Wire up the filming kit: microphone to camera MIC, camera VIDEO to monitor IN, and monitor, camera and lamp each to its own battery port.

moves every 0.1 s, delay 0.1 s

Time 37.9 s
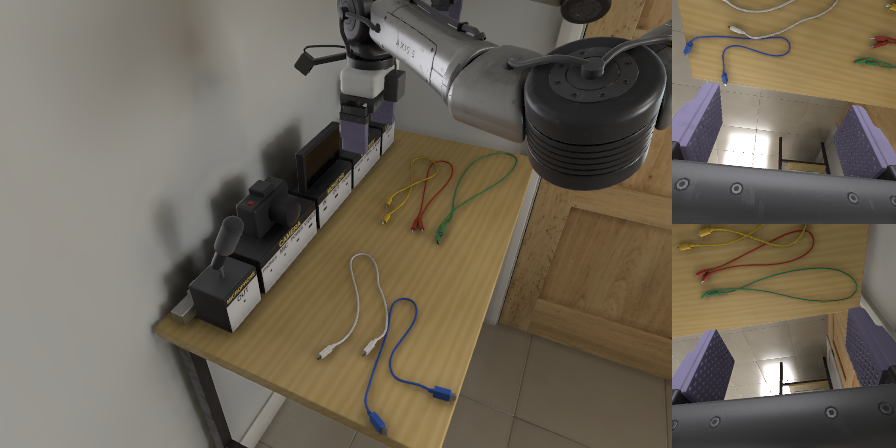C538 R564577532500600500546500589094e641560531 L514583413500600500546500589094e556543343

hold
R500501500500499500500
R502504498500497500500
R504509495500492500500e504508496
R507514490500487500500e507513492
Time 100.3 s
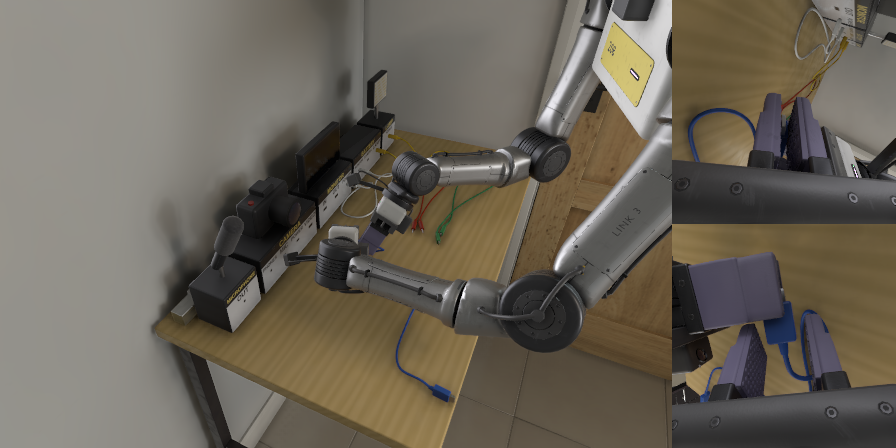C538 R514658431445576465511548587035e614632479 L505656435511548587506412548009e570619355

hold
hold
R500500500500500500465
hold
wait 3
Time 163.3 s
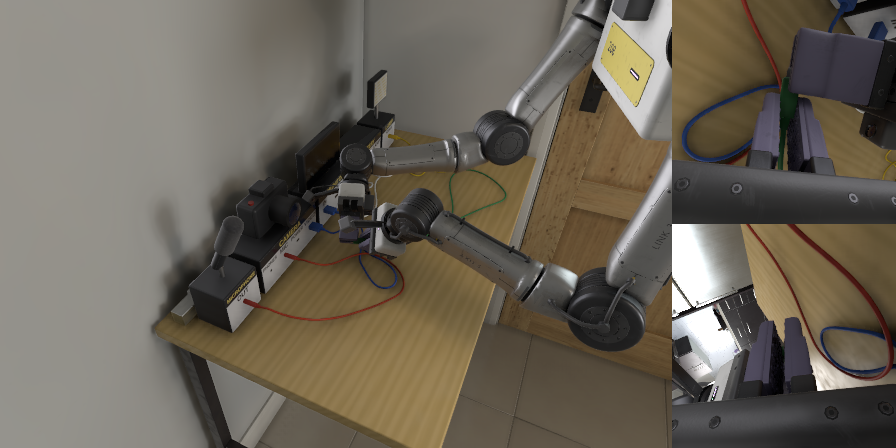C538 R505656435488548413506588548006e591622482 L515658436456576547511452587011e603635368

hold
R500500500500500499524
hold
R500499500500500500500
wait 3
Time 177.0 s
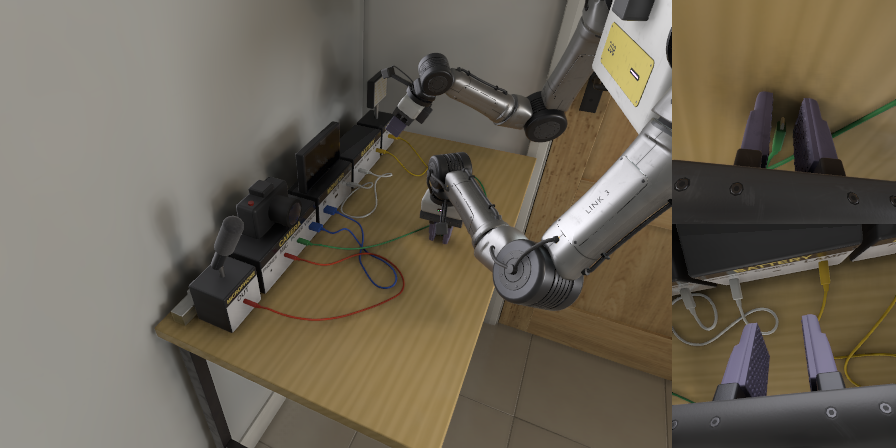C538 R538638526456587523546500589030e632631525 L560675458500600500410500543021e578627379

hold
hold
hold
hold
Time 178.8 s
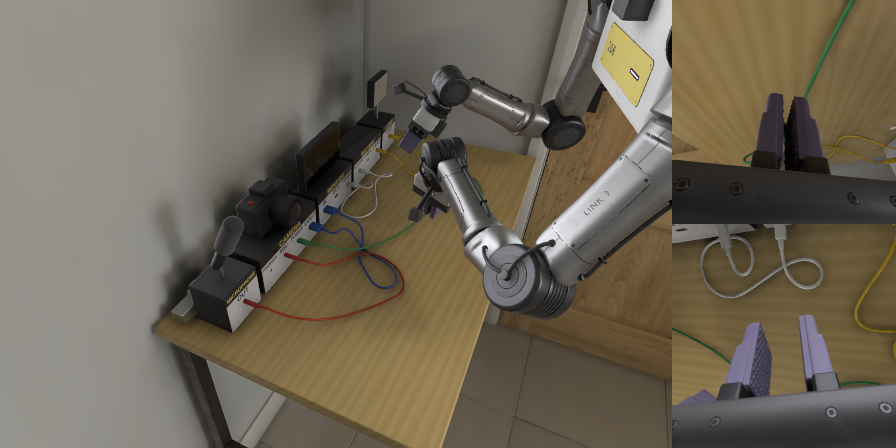C538 R544643509451587501534518592026e642634518 L555660465504595532432479571006e571623371

R507504484495497501500 L493498508513513504500
R506504484495496501500 L494499508513512505500e495496491
R506505484495496502500 L494499508513512506500e496496491
R507505484495497502500 L494498507513512506500
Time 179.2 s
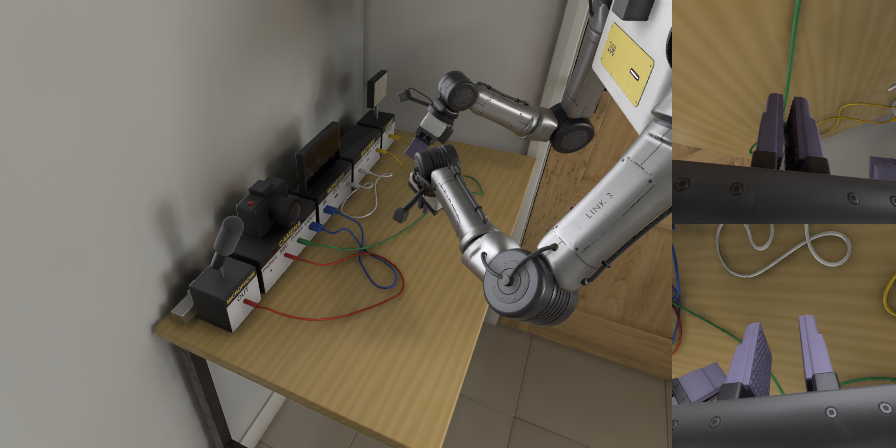C538 R547645502450586493529525592026e646635516 L552659468506587549448461576006e570622367

R507504484495497502500 L494498507513512506500
R507504484495497501500 L493499507513511507500
R506503484496497501500 L493498507513510508500
R506504484496496502500 L494498507513510508500
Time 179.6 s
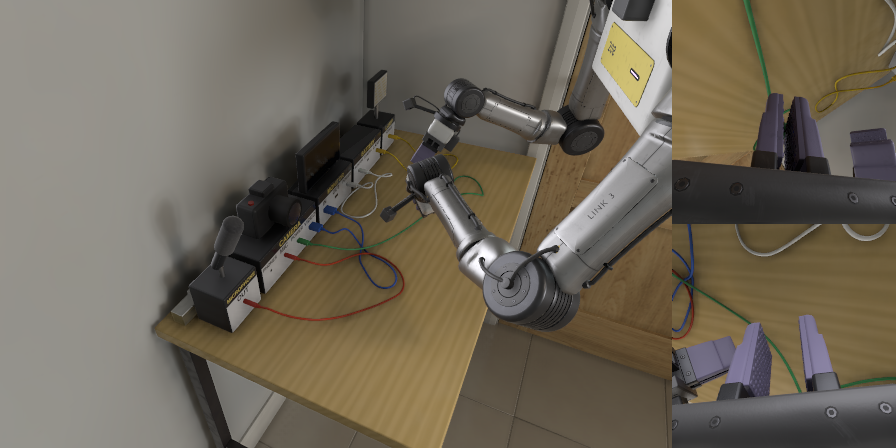C538 R550647495448584484524532591026e650635513 L549658472508577563466443575006e569620364

R507504484495496502500 L494498507513510509500
R507504485495497502500 L494498508513510509500
R507504484495497502500 L494498508513509509500
R506504484495497502500 L494497507513508510500
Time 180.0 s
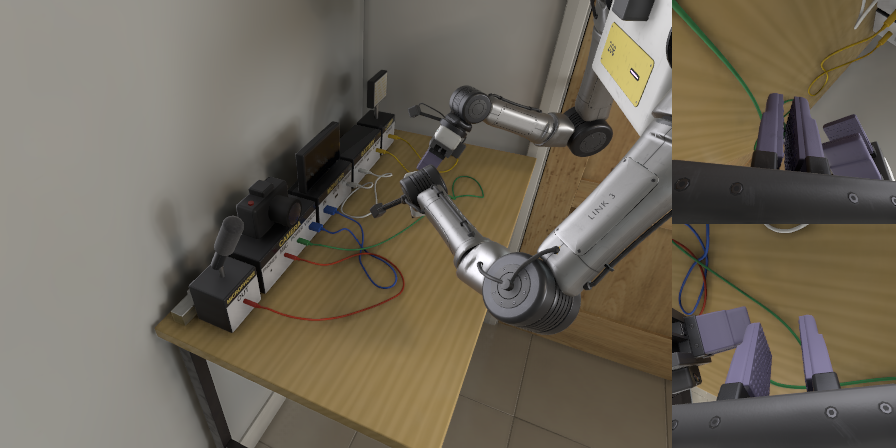C538 R552648488446581476519539590026e654635511 L547657475510565576485426565006e568620363

R506504484495497502500 L494497506512507510500
R506506484496497502500 L495498505510506508500
R504508485497497502500 L496499504508505506500
R501511487497498501500 L497499502505503504500
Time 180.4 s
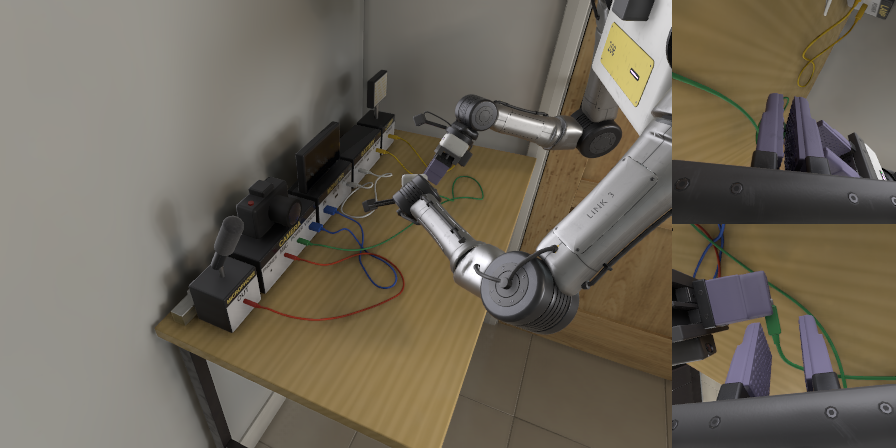C538 R555650481445577468513545588026e658634509 L544656478511552585502415552006e567619363

R498513489 L499499501
R496514491
R496513492
R497511494
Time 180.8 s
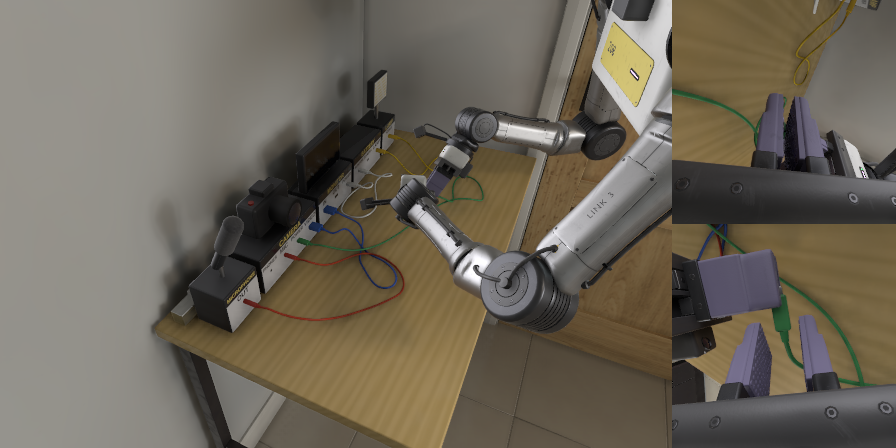C538 R554655476445576465511548587026e659635506 L544656478511548587506412548006e567619363

hold
hold
R500500501
hold
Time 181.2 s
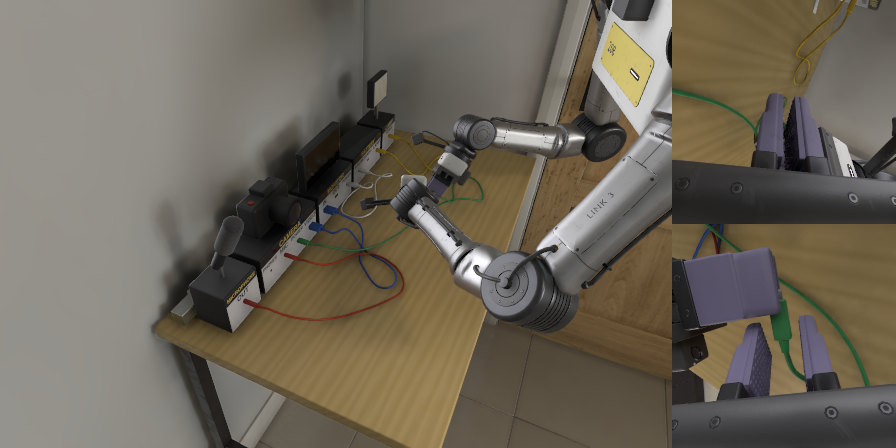C538 R554658475445576465511548587026e659635505 L544656478511548587506412548006e567619363

hold
R500500500500500500474
hold
hold
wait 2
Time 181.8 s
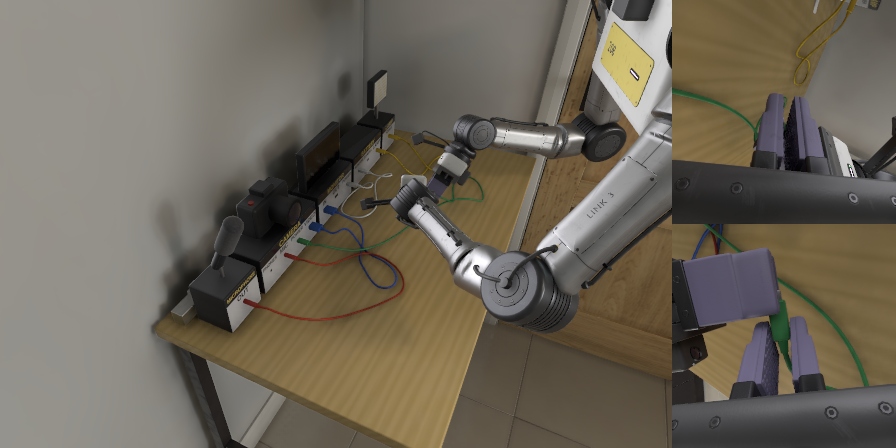C538 R554658475445576465512548587012e659635505 L544656478511548587506412548006e567619363

hold
hold
hold
L500500500500500500524
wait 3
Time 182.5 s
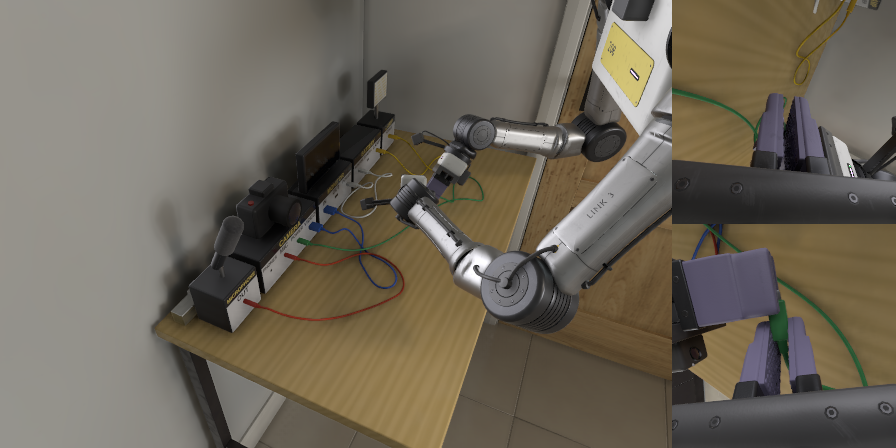C538 R554658475445576465512548587011e659635505 L544656478511548587506412548007e567619363

hold
hold
L499498496
L498492487
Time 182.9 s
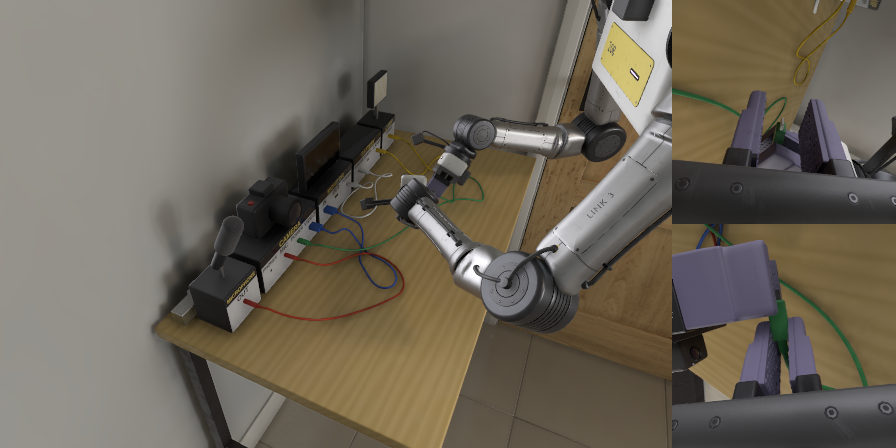C538 R554658475445576465511548587011e659635505 L544656478511548587506412548030e567619363

R498500505501501499500 L494489488
R494501514504503498500 L485490504
R490502528508505497500 L481492520e485494520
R486502541511507496500 L483494524
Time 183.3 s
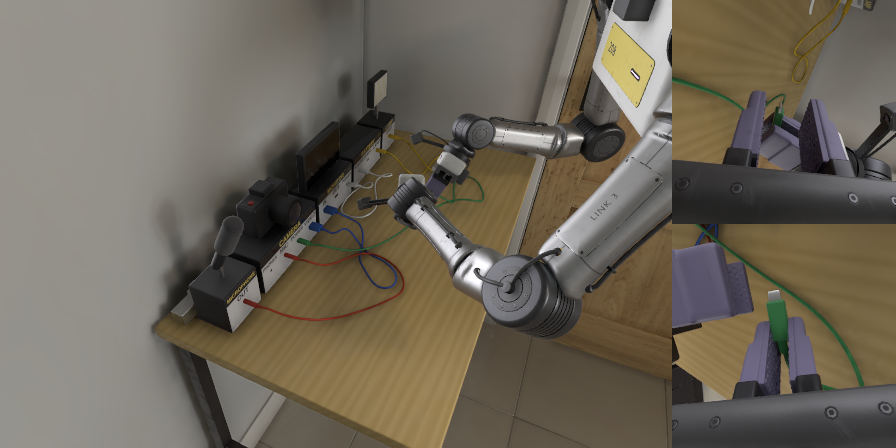C538 R553659477446578468514546588011e657635506 L541653475511549587506413548030e566618361

R483503546513508496500 L490497515
R483503547514509496500 L496499506500500500500
R483503548514510496500
R483502549514510496500
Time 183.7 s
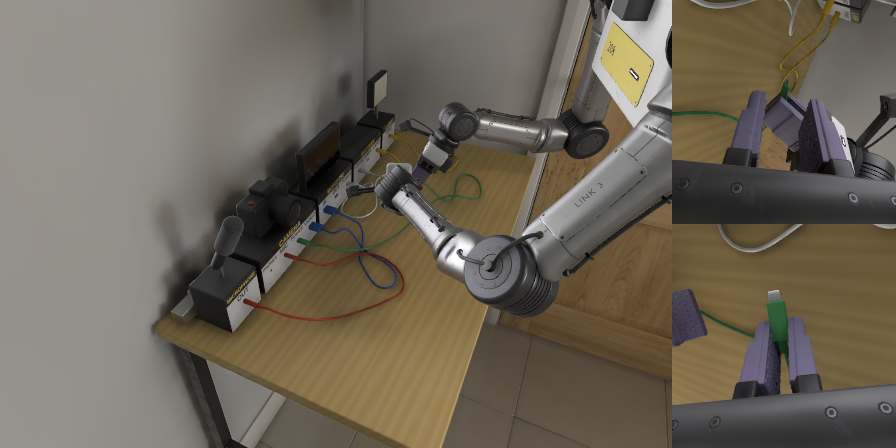C538 R546660496448585489526528592011e650635511 L536651483511548587506412548030e562616368

R483502548514510496500
R483502548514510497500
R483505542512508498500
R483510531508505499500
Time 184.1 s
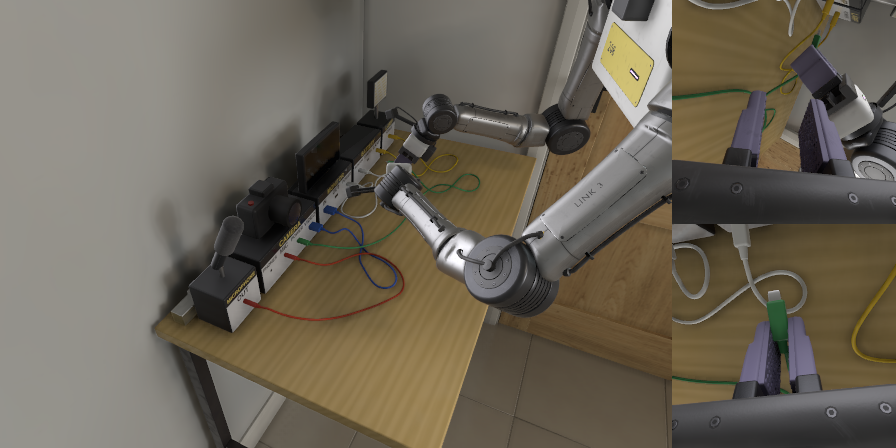C538 R539661517453587513541508591011e641635515 L536651483511548587506412548030e562616368

R484514519504503500500
R487514510
R491511505
hold
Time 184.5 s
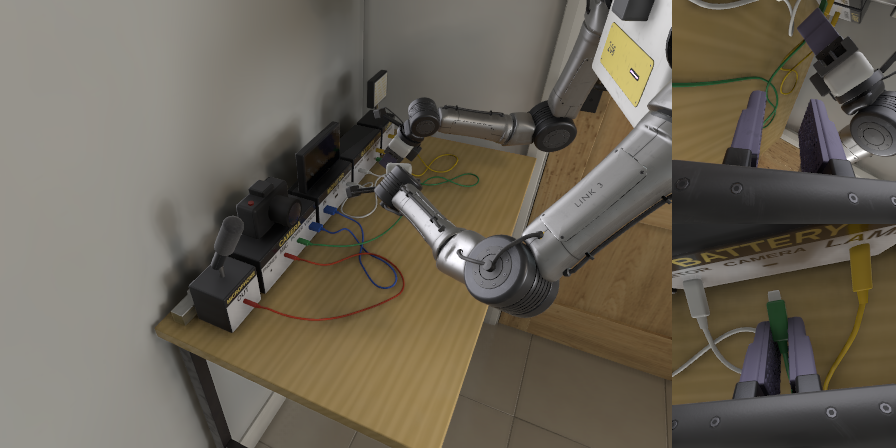C538 R533666527455586523546500589011e635634517 L536651483511548587506412548030e562616368

R499502500
hold
hold
hold
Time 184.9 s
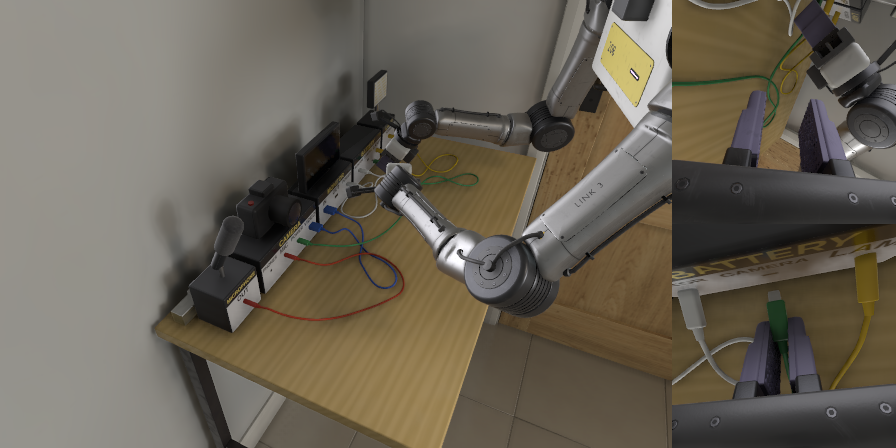C538 R532667527455586523546501589011e634634517 L536651483511548587506412548030e562616368

R497500501501500500500
R494500503
R493500503
R494499503
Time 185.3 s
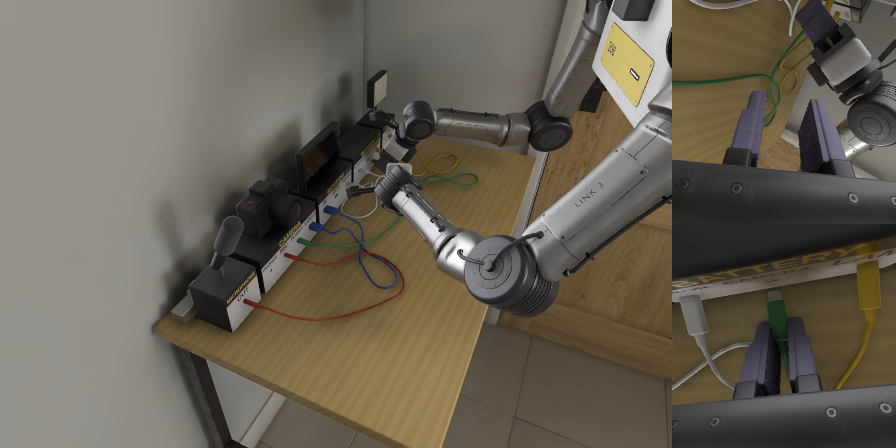C538 R530668528455586523546500589011e633634518 L536651482511548587506412548030e562616368

R494499503
R494499503
R492497504
R490496505500500501500
